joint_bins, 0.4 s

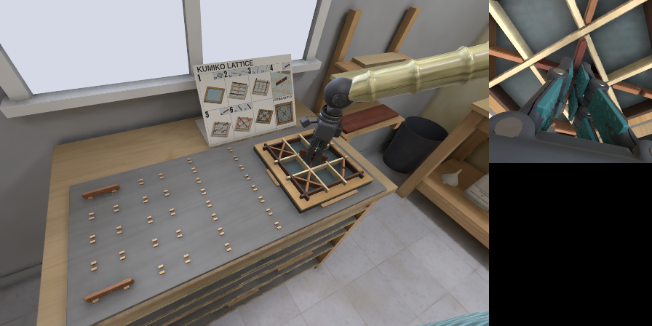R joints 146 62 16 120 -79 -61 1, 593 -441 82, 0 0 -100, 61 -79 0, 7. Torso joints 651. Base. Camera 268 131 621, 54 -43 -72, -55 -83 8

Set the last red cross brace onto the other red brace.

125 128 127 128 126 131 129 1 128 128 128 128
